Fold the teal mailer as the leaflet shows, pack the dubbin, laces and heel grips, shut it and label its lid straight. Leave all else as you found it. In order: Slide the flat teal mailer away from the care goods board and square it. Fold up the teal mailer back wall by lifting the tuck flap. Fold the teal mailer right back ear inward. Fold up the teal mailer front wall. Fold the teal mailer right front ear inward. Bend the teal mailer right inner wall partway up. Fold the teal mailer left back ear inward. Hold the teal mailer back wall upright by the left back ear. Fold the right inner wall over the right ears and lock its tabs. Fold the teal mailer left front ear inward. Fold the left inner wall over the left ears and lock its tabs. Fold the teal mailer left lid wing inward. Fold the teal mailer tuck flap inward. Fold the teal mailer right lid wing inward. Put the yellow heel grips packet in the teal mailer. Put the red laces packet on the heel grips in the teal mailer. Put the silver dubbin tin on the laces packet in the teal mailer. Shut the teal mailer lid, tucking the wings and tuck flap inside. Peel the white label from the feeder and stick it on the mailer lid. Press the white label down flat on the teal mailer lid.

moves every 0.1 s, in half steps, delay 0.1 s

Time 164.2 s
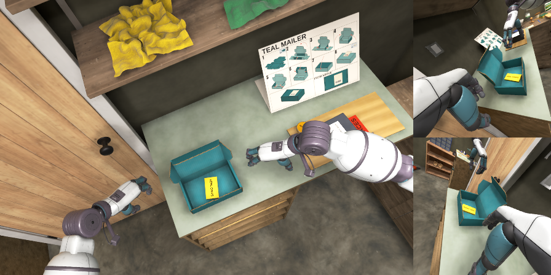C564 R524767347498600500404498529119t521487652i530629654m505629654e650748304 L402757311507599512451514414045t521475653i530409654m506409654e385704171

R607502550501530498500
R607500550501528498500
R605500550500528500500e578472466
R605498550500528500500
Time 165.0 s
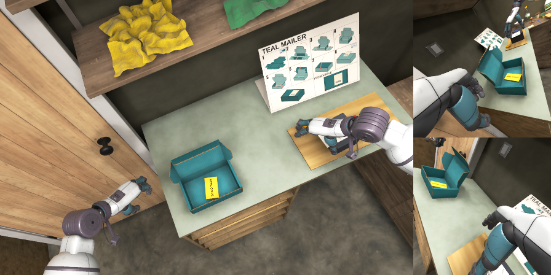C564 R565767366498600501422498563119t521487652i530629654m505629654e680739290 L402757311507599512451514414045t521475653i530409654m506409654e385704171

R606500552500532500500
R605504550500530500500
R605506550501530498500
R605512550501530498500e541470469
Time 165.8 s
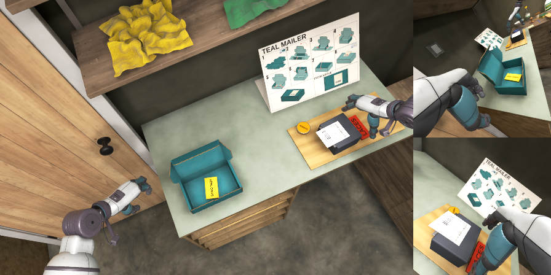C564 R610771387499600501457499590119t521487652i530629654m505629654e696729277 L402757311507599512451514414045t521475653i530409654m506409654e385704171

R526506511500508500500
hold
hold
hold
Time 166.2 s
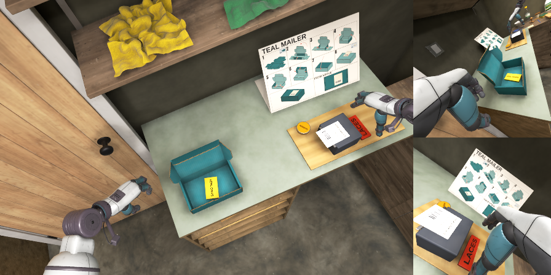C564 R611772387499600501458499591119t521487652i530629654m505629654e697729276 L402757311507599512451514414045t521475653i530409654m506409654e385704171

hold
R497542501500502500500
R496582503
R497604501500502500500
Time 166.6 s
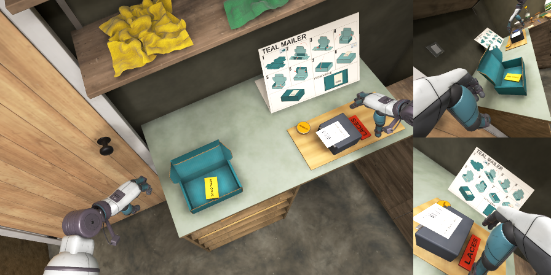C564 R611779387499600501459499591119t521487652i530629654m505629654e696731276 L402757311507599512451514414045t521475653i530409654m506409654e385704171

R499588502
R499564497
R501538498
R501516498
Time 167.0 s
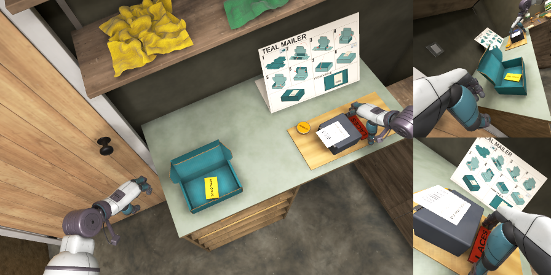C564 R611793388499600501460499591119t521487652i530629654m505629654e695736274 L402757311507599512451514414045t521475653i530409654m506409654e385704171

hold
hold
Rt500506501i500496500m500498500
Rt500509501i500493500m501495500
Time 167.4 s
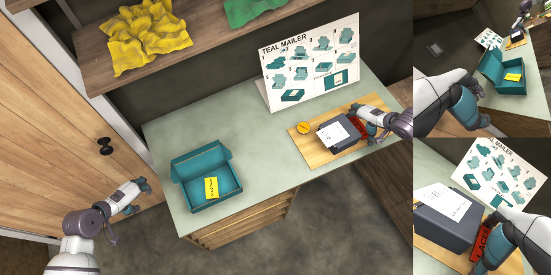C564 R611794388499600502460498592117t521490653i530626654m505629654e695736274 L402757311507599512451514414045t521475653i530409654m506409654e385704171

Rt500509501i500493500m500494500
Rt500507500i500494500
Rt500506500i500493500m500494500
Rt500501500i500498500m500494500
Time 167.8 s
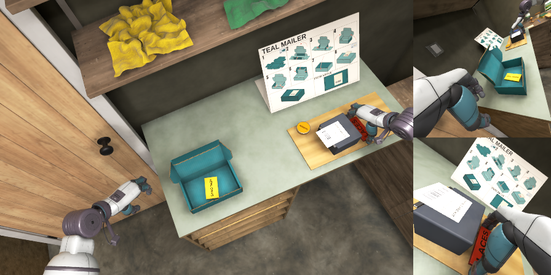C564 R611794388499600502460498591105t521496653i530619654m505624654e695736274 L402757311507599512451514414045t521475653i530409654m506409654e385704171

Rm500494501
Rm500494501
Rm500494501
R500502500
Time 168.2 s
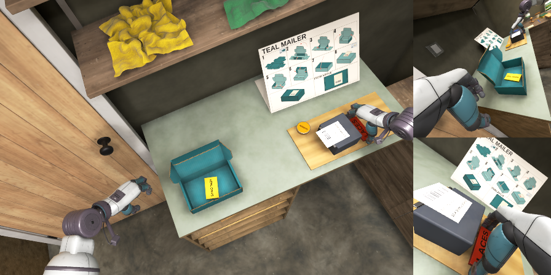C564 R611793388499600502460498591104t521495653i530619654m505620654e695736274 L402757311507599512451514414045t521475653i530409654m506409654e385704171

Rm500495500
Rt500505501i500496501m500499500
Rt500510501i499493501m500498500
Rt500514502i499491502m500497501
Rt500515502i500490501m500495501
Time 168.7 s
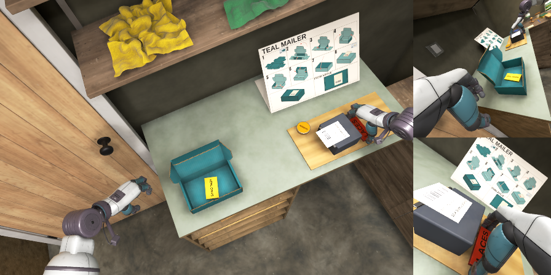C564 R611793388499600502460498591102t521497653i530618654m505620654e695736274 L402757311507599512451514414045t521475653i530409654m506409654e385704171

hold
hold
hold
hold
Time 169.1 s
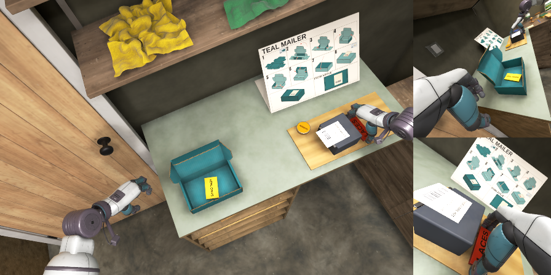C564 R611793388499600502460498591101t521498653i530618654m505620655e695736274 L402757311507599512451514414045t521475653i530409654m506409654e385704171

hold
R500502500
R500490500
R500472500
R500442500
R500420500
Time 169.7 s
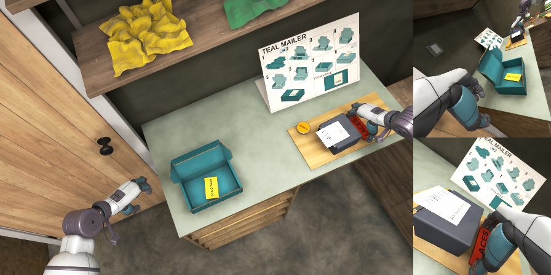C564 R610788388499600501460498591100t521498653i530618654m505619655e696735275 L402757311507599512451513414045t521475653i530409654m506409654e385704171

R500406500e508464511
R500406500
R502438501
R500476500
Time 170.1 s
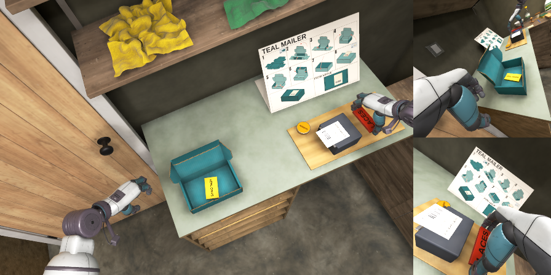C564 R611771388499600502460498591100t521498653i530618654m505619655e697729276 L402757311507599512451514414045t521475653i530409654m506409654e385704171

hold
hold
R459498479500490500500
R419494456500480500500
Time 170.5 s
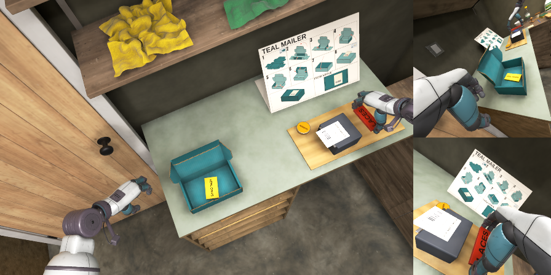C564 R609770387499600501458498591100t521498653i530618654m505619655e697729277 L403757311507599512451513414045t521475653i530409654m506409654e385704171

R393492445500472500500
R393490445500472500500
R395492446500472500500t502513501i499490501
R395494446500472500500e462522530
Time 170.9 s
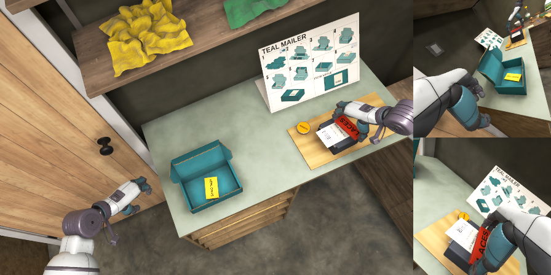C564 R584768374499600502439498579100t522498653i530618654m505619655e691734281 L402757311507599512451513414045t521475653i530409654m506409654e385704171

R396496449499470502500e458522534
R395496450497470501500e452524536
R393498450497470501500
R392494451500470500500
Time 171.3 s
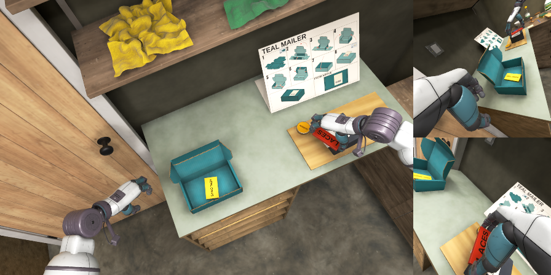C564 R563768364499600501424499565100t522498653i530618654m505619655e681739289 L402757311507599512451513414045t521475653i530409654m506409654e385704171

R395498450500468500500
R394496452499468502500t499513501
R394496452499468502500
R394498452499468502500
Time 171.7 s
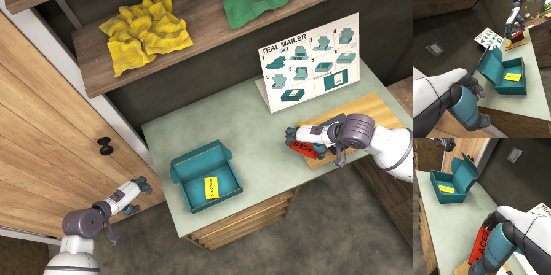C564 R544767355499600501413498548100t522498653i530618654m505619655e667745297 L402757311507599512451513414045t521475653i530409654m506409654e385704171

R394500452499466502500e423516539
R393500454499464502500
R392498456500464500500
R391498453500464500500
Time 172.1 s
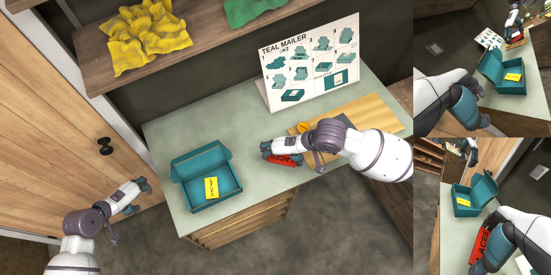C564 R519767344499600501403499522100t521498653i530617654m505619655e650748305 L402757311507599512451513414045t521475653i530409654m506409654e385704171

R392500456499462502500
R394504457499460502500
R396506462499460502500
R399512464500460500500
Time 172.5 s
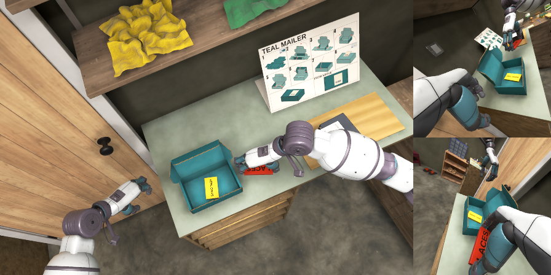C564 R500768337498600500400498498100t521498653i530617654m505619655e630750311 L402757311507599511451513414045t521475653i530409654m506409654e385704171

R401516469500460500500
R404520473500460500500
R401520478499470502500e401494510
R396524483499480502500
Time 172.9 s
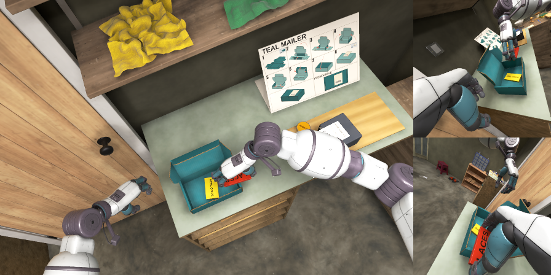C564 R477772330499600499405499470100t521498653i530617654m505619655e608750314 L402757311507599512451513414045t521475653i530409654m506409654e385704171

R393528490
R397538494
R428566499502500501500
R464588500
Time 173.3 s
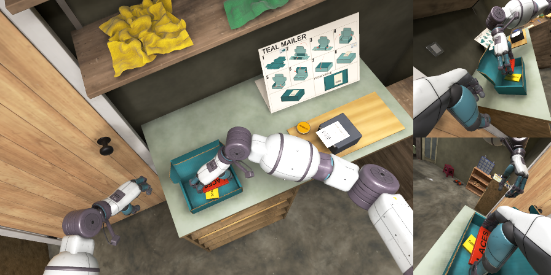C564 R459782329499600499406499467100t521498653i530617654m505619655e590751312 L402757311507599512451513414045t521475653i530409654m506409654e385704171

R493582501
R502550501
R502522501
hold
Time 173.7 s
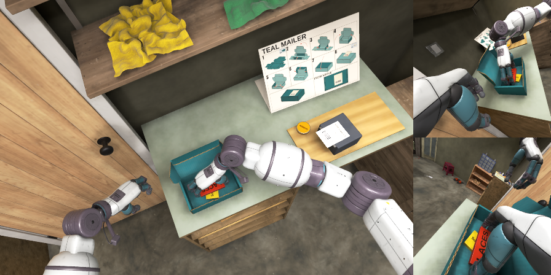C564 R459791330499600499406498467100t521498653i530617654m505619655e589756309 L403757311507599512451513414045t521475653i530409654m506409654e385704171

hold
hold
Rt500510501i500493501m500497500
Rt500503500i500498500m500499500
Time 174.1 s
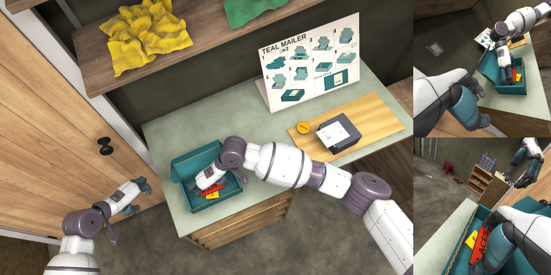C564 R459792330498600499406498467100t521497653i530618654m505619655e589756309 L402757311507599512451514414045t521475653i530409654m506409654e385704171

Rt500499500i500501500m500501500
hold
Ri500501500m500501500
Rt500500501i500501500m500501500
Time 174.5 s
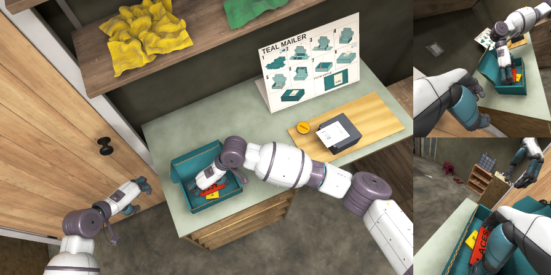C564 R459792330498600499405498467104t521495653i530619654m505620655e589756309 L402757311507599512451514414045t521475653i530409654m506409654e385704171

Rt500498500i500503500m500503500
Rt500494500i500507500m500506500
Rt500495500i500505501
Rt500498500
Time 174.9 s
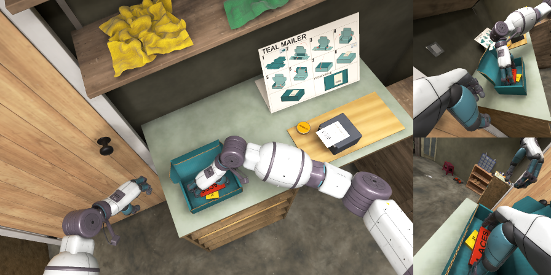C564 R459792330498600499405498467116t521489653i530626654m505626655e589756309 L402757311507599512451514414045t521475653i530409654m506409654e385704171

Rm501500499
Ri500499500
R500496500m500499500
R500472500
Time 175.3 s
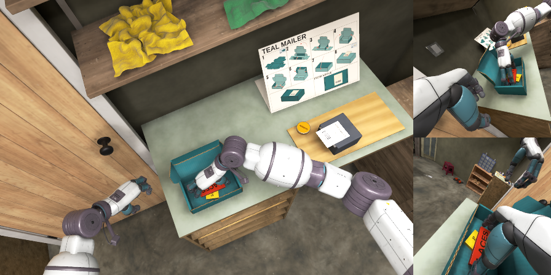C564 R459791330498600499405498467114t521491653i530625655m506626654e589756309 L402757311507599512451514414045t521475653i530409654m506409654e385704171

R500446500e501474516
R500428500e501464521
R507432499500502500500t500502500i500498500m500498500
R541442499500510500500t500506500i500495500m500495500
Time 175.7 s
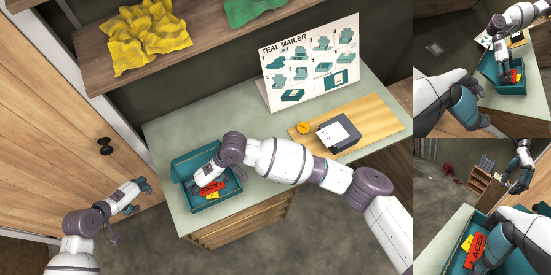C564 R460777329498600500405498468112t521492653i530624655m506625655e589750312 L402757311507599512451514414045t521475653i530409654m506409654e385704171

R581456499500520500500t500509500i500492500m500492500
R605466505500526500500t500510500i500490500m500490500
R609472511498526499500t500510500i500490500m500489500
R607476519498526499500t500510500i500489500m500489500
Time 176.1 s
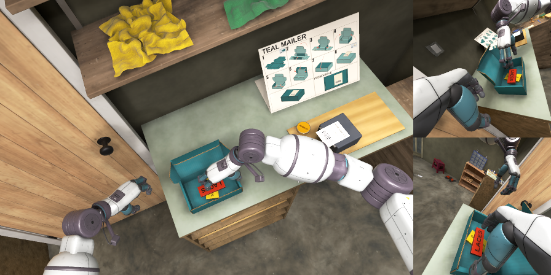C564 R481770331498600500401498486087t521504653i530612655m506612655e609751313 L403757311507599512451514414045t521475653i530409654m506409654e385704171

R603480526498526499500t500505500i500496500m500495500
R603484531498526499500t500504500i500496500m500495500
R603486535498524499500i500499500m500499500e599488486
R603490540500520500500t500506500i500496500m500498500e596484484
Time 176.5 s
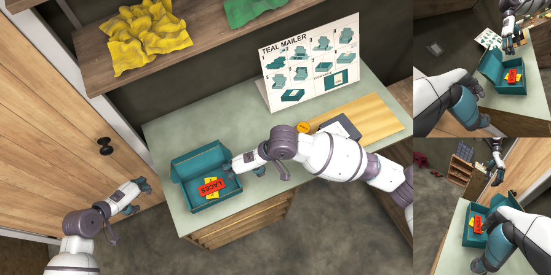C564 R499767336498600500400498502078t521509653i530607655m506607655e630750311 L402757311507599512451514414045t521475653i530409654m506409654e385704171

R601494545500514500500t500501500i500499500m500499500
R595500556t500503500i500498500m500498500
R587500567t500499500i500501500m500499500
R579500579t500499500
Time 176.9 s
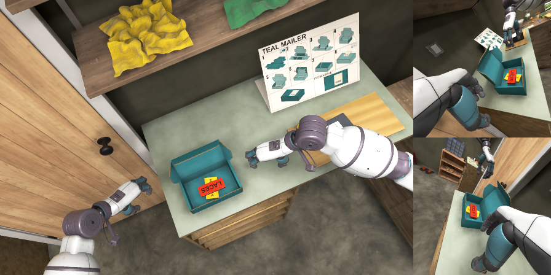C564 R519767347497600500400497508073t521512653i530605655m506606655e646747307 L402757311507599512451514414045t521475653i530409654m506409654e385704171

R572500582499498497500
R571500586
R568500587
R570500588
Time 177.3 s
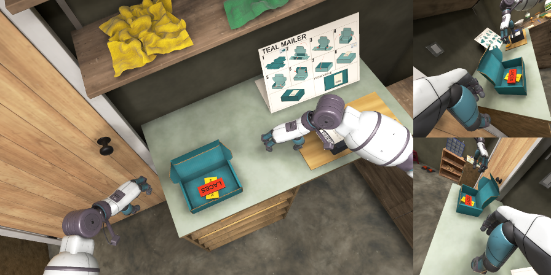C564 R533767364498600500400498507075t521511653i530606655m506606655e651744306 L402757311507599512451514414045t521475653i530409654m506409654e385704171

R571502586500498500500
R572512582
R568520573e510486503
R543518547
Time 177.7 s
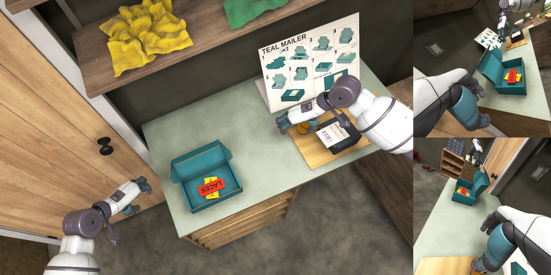C564 R548769381498600499400498506075t521511653i530606655m506606655e653741307 L402757311507599512451514414045t521475653i530409654m506409654e385704171

R518508518
R500500500503498499500
hold
hold
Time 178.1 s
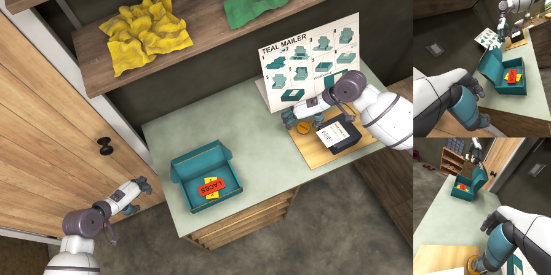C564 R550770383498600500400498505075t521511653i530606655m506606655e653740307 L402757311507599512451514414045t521475653i530409654m506409654e385704171

R511502510500486500500
R521502520500472500500
R526504524500464500500
R521504520500464500500
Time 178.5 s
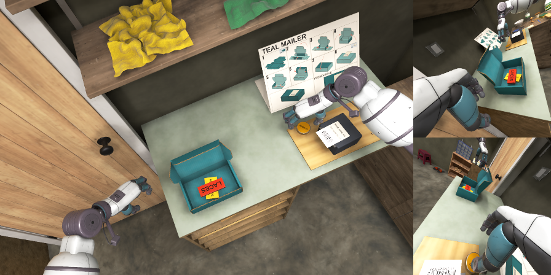C564 R554770387498600500401498486075t521511653i530606655m506606655e650739309 L402757311507599512451513414045t521475653i530409654m506409654e385704171

R519506516498464499500
R517508515499464497500
R511508513501462498500
R509516509501464498500
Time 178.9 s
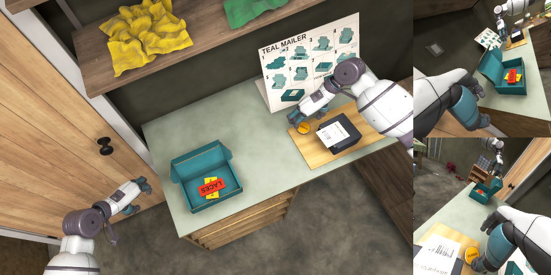C564 R557772389498600500407498464075t521511653i530606655m506606655e643737313 L402757311507599512451513414045t521475653i530409654m506409654e385704171

R504540505500476500500
R502570501498488499500
R501590498499494497500e488524494
R500586500
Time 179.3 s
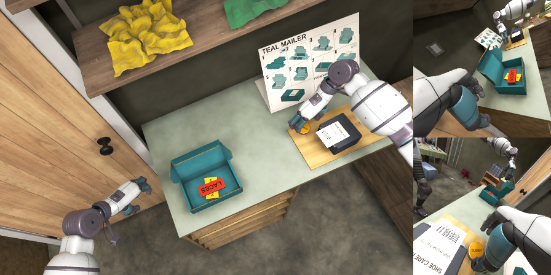C564 R557786389499600499412498452075t521511653i530606655m506606655e638740313 L402757311507599512451513414045t521475653i530409654m506409654e385704171

R502564501
R500542500
R500516500
hold
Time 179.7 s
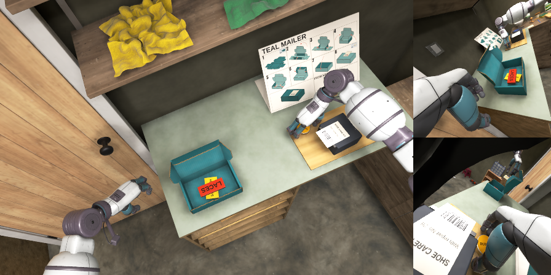C564 R558793390499600499412499452075t521510653i530606655m506606655e637743312 L402757311507599512451514414045t521475653i530409654m506409654e385704171

hold
Rt500502500i500499500m500498500
Rt500505500i500496500m500495500
Rm500495500
Rt500505500i500495500m500495500
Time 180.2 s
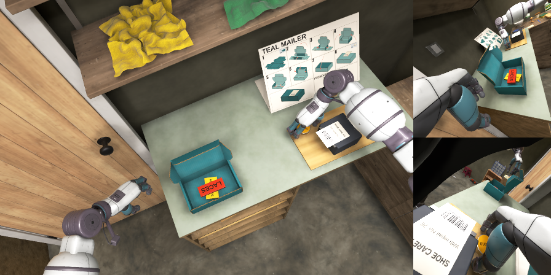C564 R558793390499600499412499452071t521511653i530603655m506602655e637743312 L402757311507599512451514414045t521475653i530409654m506409654e385704171

Ri500495500m500495500
Rt500505500i500495500m500495500
Ri500495500m500495500
Rt500505500i500495500m500495500
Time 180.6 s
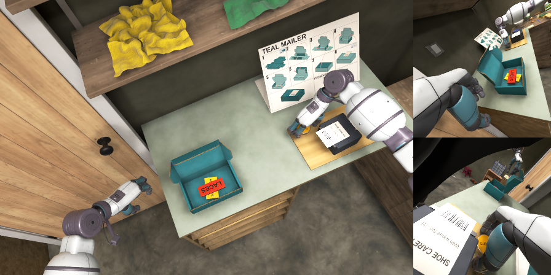C564 R558793390499600499412499452064t521513653i530598655m506597655e637743312 L402757311507599512451514414045t521475653i530409654m506409654e385704171

Rt500505500i500495500m500495500
Rt501505500i500495500m500495500
Rt501506500i500494500m500495500
Ri500494500m500495500
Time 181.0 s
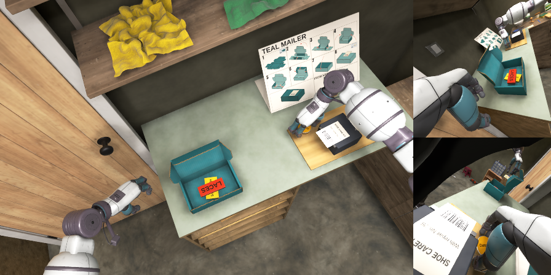C564 R558793390499600499412499452055t521515653i530591655m506590655e637743312 L402757311507599512451514414045t521475653i530409654m506409654e385704171

Rt500506500i500494500m500494500
Rt500506500i500494500m500494500
Rt500501500i500494500m500500499
Ri500494500m500501499
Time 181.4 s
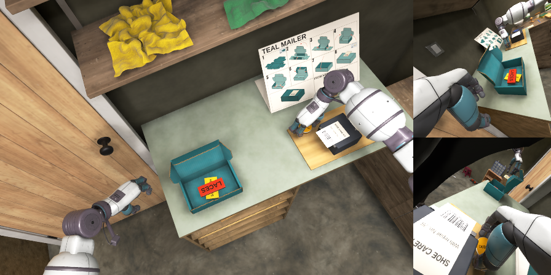C564 R558793390499600499412499452049t521517653i530585655m506587655e637743312 L402757311507599512451514414045t521475653i530409654m506409654e385704171

Ri500494500
Ri500493500
Rt500507500i500497499m500499500
Rt501514499i500494498m500497500
Rt501520498i500490497m500495499
